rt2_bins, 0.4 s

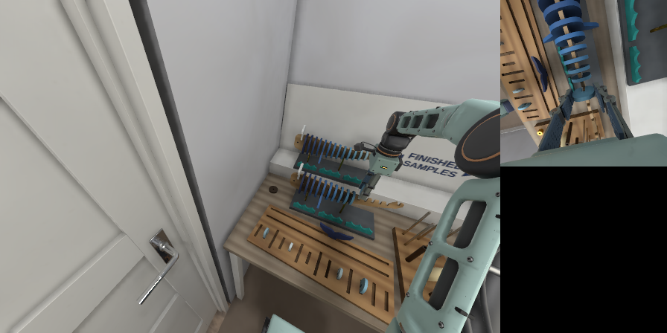R 609 -21 190, 0 0 -100, 100 -1 0, 46. Base. Camera -4 173 700, 69 34 -64, 44 -90 0

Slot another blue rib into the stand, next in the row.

0 128 128 106 129 128 128 186 128 128 128
